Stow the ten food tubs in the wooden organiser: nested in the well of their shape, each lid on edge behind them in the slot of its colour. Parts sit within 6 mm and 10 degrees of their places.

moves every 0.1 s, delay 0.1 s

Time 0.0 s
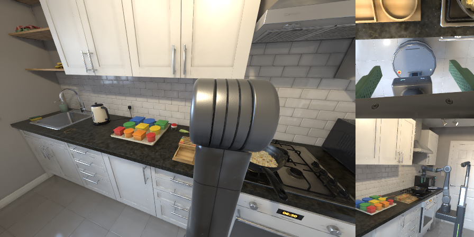C524 R554579377500600500596500473110e517515292

hold
R500497499
R500491499e500491500
R500482500e500482500
R500475500e500477500
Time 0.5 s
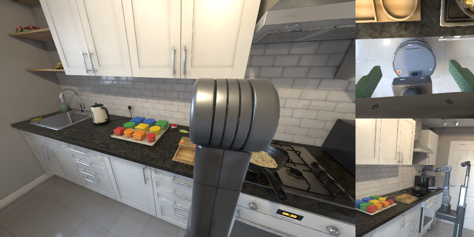C524 R554579377500600500596500473110e517516292

R500474499e500478500
R499475499e500479500
R499479499e500479500
R500480500e500479500
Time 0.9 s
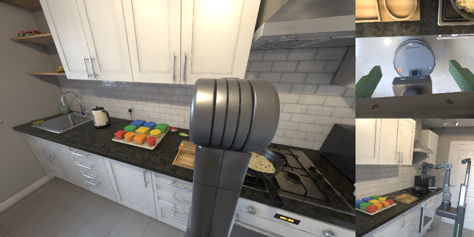C524 R554577377500600500596500473110e517516292

R500484500e500479500
R500491500e500485500
hold
R500500499
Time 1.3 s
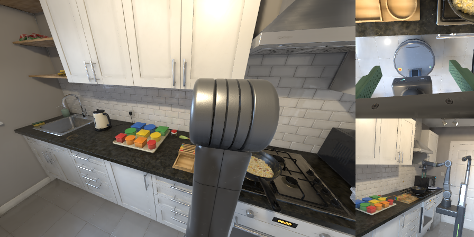C524 R554580377500600500596500473110e517515292

hold
hold
hold
B501503500
B503510500
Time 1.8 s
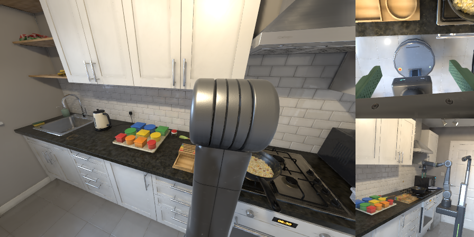C524 R554579377500600500596500473110e517515292

B505519500
B508529500
B510537501
B512544501
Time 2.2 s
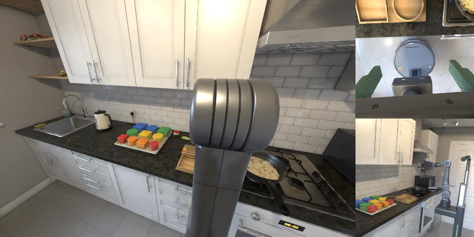C524 R554579377500600500596500473110e519515292

B514550501
B516556500
B517560501
B518564501
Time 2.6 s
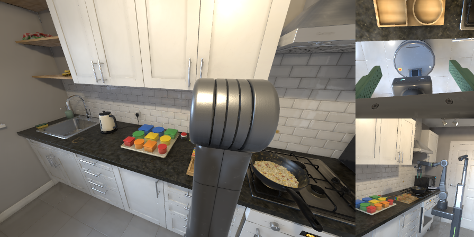C524 R554579377500600500596500473110e520515291

B518567501
B519569501
B519569501
B519568501
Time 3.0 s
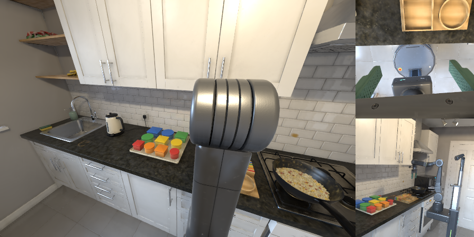C524 R554579377500600500596500473110e521515291

B518566500
B518562501
B516558501
B515553501
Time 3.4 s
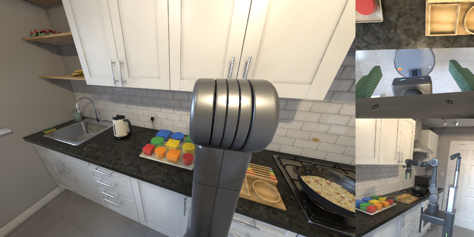C524 R554579377500600500596500473110e521515291

B513547500
B511539500
B508531500
B506523501
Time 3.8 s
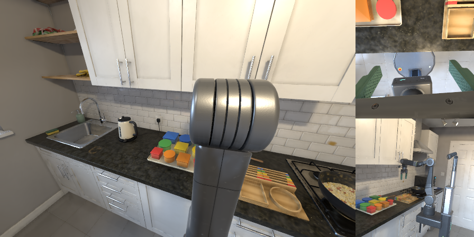C524 R554579377500600499596500473110e519515291

B504515501
hold
hold
hold
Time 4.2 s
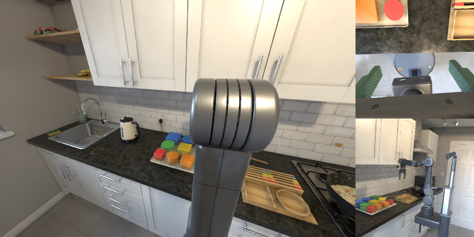C524 R554579377500600499596500473110e518515292

hold
hold
R491501503502500499477
R483504507504500499500
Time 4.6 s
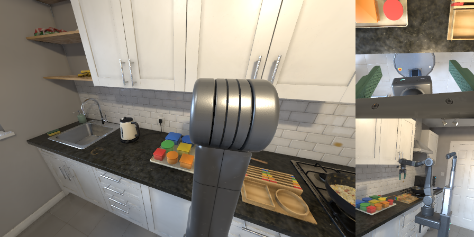C524 R554579377500600500596500473110e517515292

R471513512506501498500
R463523517508501497500
R454530520510501497500
R449534522512501497500
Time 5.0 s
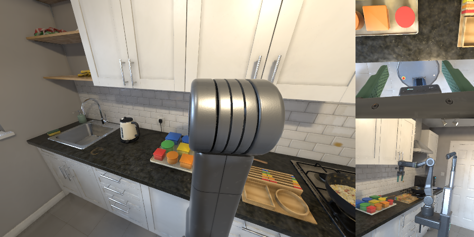C524 R541587383504599509596499472087e516515290

R447536524513501497500
R446536525513502496500
R445535525514502496500
R445534525514501496500
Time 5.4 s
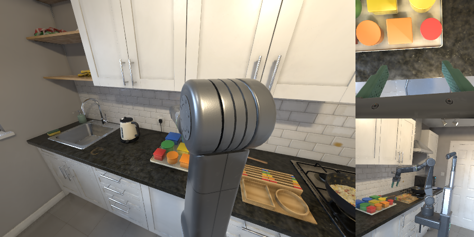C524 R518602394511596526595498469087e514515291

R445533525514501497500
R445533525514501497500
R444533525514501496500
R444533525513501496500
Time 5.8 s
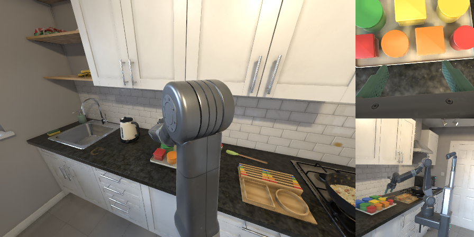C524 R495616404517588544594498467087e507516301

R444533526513501497500
R446532525513500497500
R450530524512500497500
R456527522510501498500
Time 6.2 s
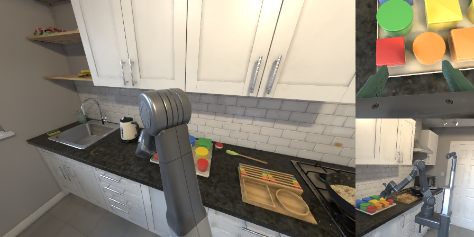C524 R472630415523577559594498465087e492523318

R468523518507501499500
R480519514505500499500
R492510508
hold
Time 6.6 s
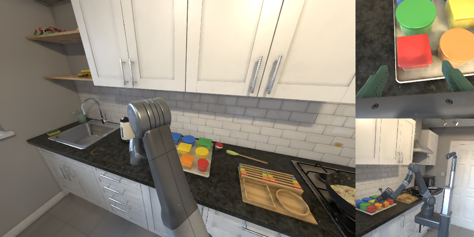C524 R460639422526571565593499464087e480532330

hold
hold
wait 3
R502499499
hold
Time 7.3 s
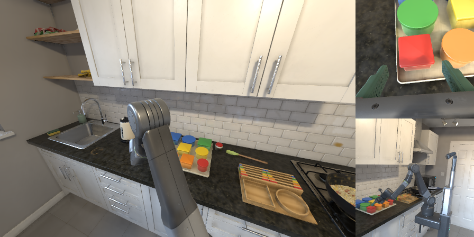C524 R459639423526571566593500464087e479533331

hold
hold
R504506506500498500500
R508513513500497500500
R510518518501496500500
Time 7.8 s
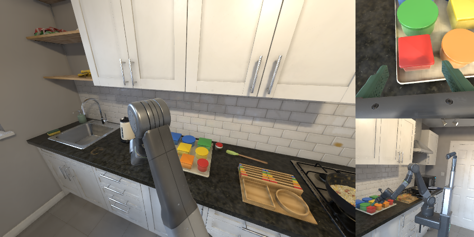C524 R460640424525571566594500465087e479533332

R509519518501496500500
R508519515500497500500
R506516511
R504513507
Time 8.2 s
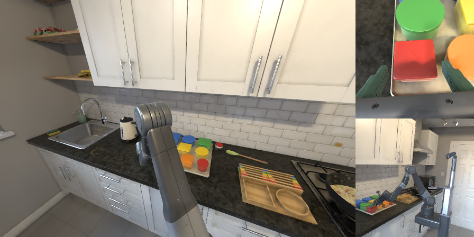C524 R464649431522571567595499470087e480538340

R503511504
R502506502
R501502500
hold
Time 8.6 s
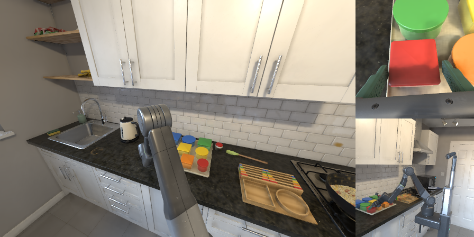C524 R465654434522571567595499470087e480541344

hold
R501499499500500500484
hold
hold
hold
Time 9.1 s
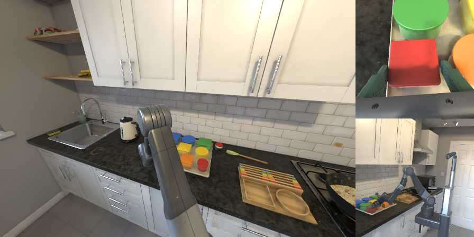C524 R465654434522571567595499470078e480541345

hold
hold
R501499498500500501492
hold
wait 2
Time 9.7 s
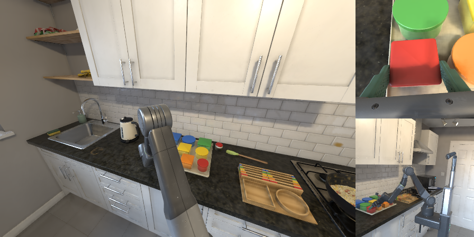C524 R465654434521571567595500470078e480541345

R501490499
R503481498500501500500
R513476495499506503500
R525476490498513506500
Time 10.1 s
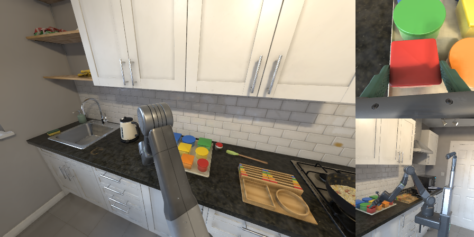C524 R466649433522571567595500469078e481539342

R542478485497521509500
R555481481496527512500
R563485478496531515500
R565488477496534517500
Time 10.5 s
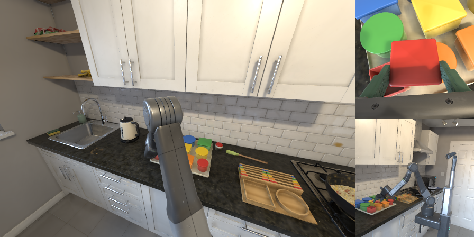C524 R485640427530578555579512440078e488532335

R566490476497535518500
R566492476499535519500
R565493476500535519500
R565494477501536520500
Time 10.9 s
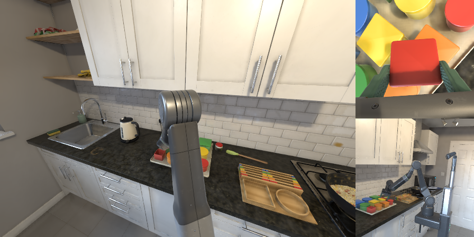C524 R512637417529588537535526410078e501526328

R565495478503536520500
R565496479505536520500
R565496479507536520500
R564496480508536520500
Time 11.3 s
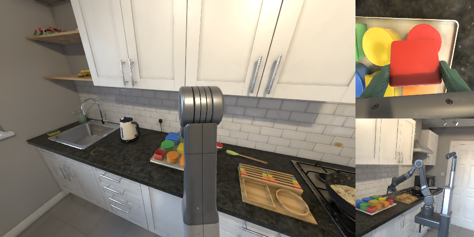C524 R539635409518594529476533409078e513522322

R564497481510535520500
R565498482511534519500
R565499482513534518500
R565500482514533516500
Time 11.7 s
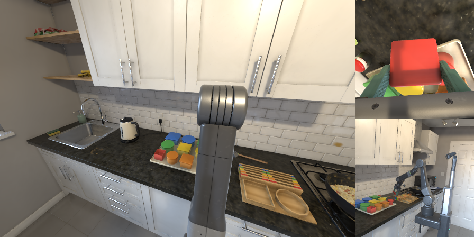C524 R566634401507593537426530439078e524521318

R565501482514532515500
R566502483515532514500
R566503483516531513500
R565505483516530511500
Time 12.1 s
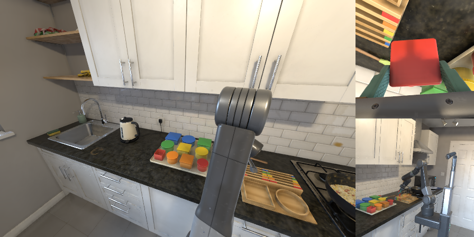C524 R594635394508584554402518487078e536522316

R560508484516527509500
R552511485514523507500
R538514489510517505500
R523515493507511503500
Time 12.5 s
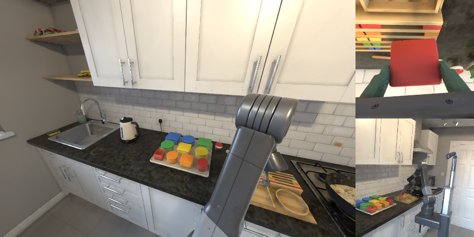C524 R618639388520573565404503526077e550526316

R510510496
hold
R498499500500500500500
R498499500
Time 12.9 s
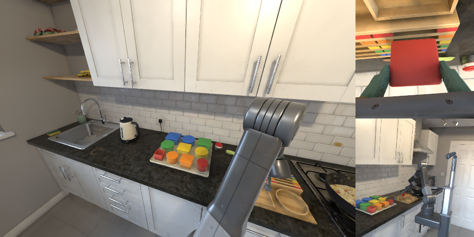C524 R622643387523570567405500533077e557529317

hold
R498500499497500501500
R497501499494500502500
R496501500492500503500
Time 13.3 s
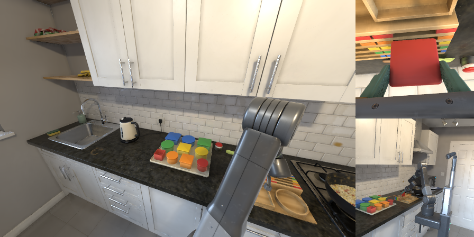C524 R622643387522573565405500533077e556529317

R496501500492500502500
R498500499495500501500
hold
R499499499
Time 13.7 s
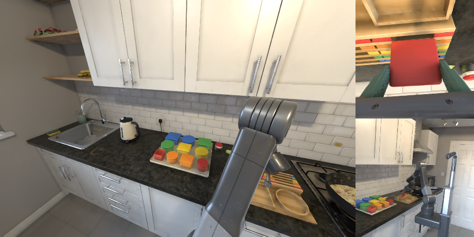C524 R622644387520579558405500532077e555529319

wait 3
R498499499
R497499499
hold
hold
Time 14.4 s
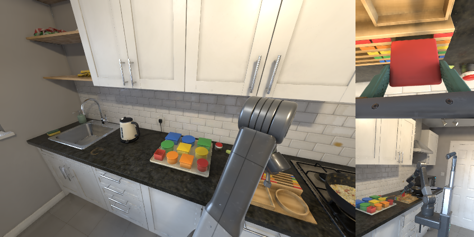C524 R621644387520579558405500533077e554529319

hold
R499500500
R499502500
R499504499
R499505499
R499505499
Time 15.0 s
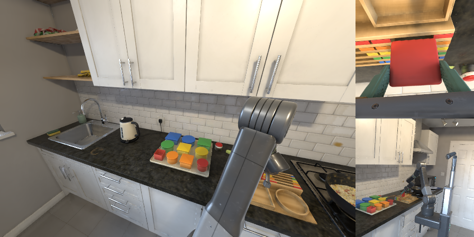C524 R621645387520579558405500533077e555529320

R499505499
R499505499
R499505499
R499499499
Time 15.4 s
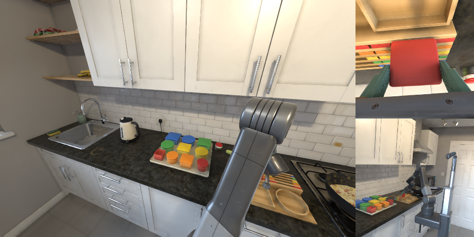C524 R621647387520579558405500533077e556530320

hold
hold
hold
hold
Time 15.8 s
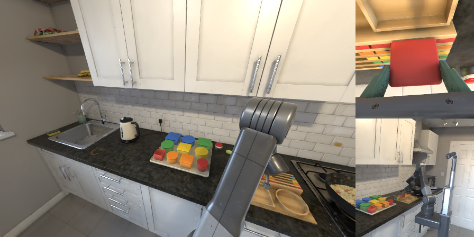C524 R621647386520579558405500533077e556530320

hold
R499492500
R499487500
R499489500
hold
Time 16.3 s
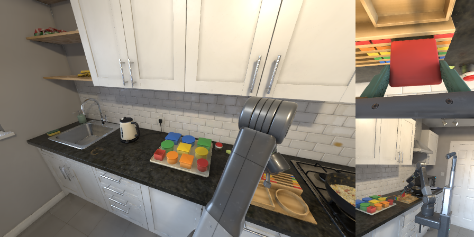C524 R621644387520579558405500532077e555529319

hold
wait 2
R499501499
R499504499
R499505499
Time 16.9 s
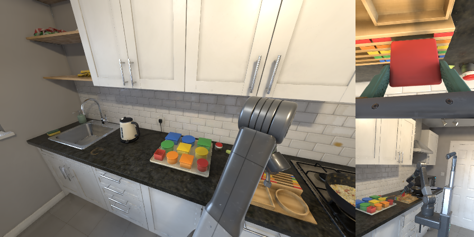C524 R621644387520579558405500532077e555529319

R499505500
R499505500
R499505499
R499505499
